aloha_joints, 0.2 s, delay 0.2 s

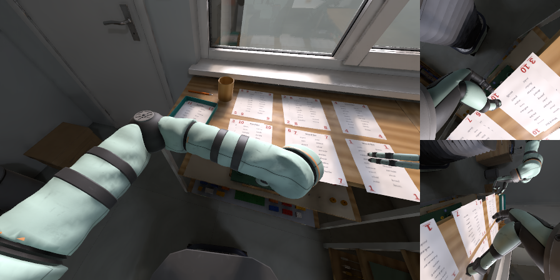R joints -9 76 39 109 141 -84 -71, 449 -433 127, 57 0 -82, -1 100 0, 81, tips 13 -19 98, 17 97 99, 3 99 100. L joints 99 13 -74 103 97 -117 -43, 451 -121 55, 85 -17 -50, 50 -8 86, 11, tips 13 -23 104, 13 -56 106, 6 -37 63. Torso joints 122. Base. Head 6 36. Camera 233 7 454, 59 9 -80, 10 -99 -3
[1.726, 0.223, -1.287, 1.797, 1.687, -2.039, -0.755, 0.13, 0.013, -0.023, 0.104, 0.013, -0.056, 0.106, 0.006, -0.037, 0.063, -0.153, 1.329, 0.689, 1.900, 2.469, -1.464, -1.241, 1.00, 0.013, -0.019, 0.098, 0.017, 0.097, 0.099, 0.003, 0.099, 0.100, 0.122, 0.000, 0.000, 0.000, 0.107, 0.628]

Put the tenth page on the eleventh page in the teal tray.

[1.671, 0.095, -1.336, 1.626, 1.553, -1.968, -0.831, 0.13, 0.013, -0.023, 0.104, 0.013, -0.056, 0.106, 0.006, -0.037, 0.062, -0.152, 1.330, 0.688, 1.901, 2.469, -1.463, -1.240, 1.00, 0.013, -0.019, 0.098, 0.017, 0.097, 0.099, 0.003, 0.099, 0.100, 0.122, 0.000, 0.000, 0.000, 0.107, 0.628]
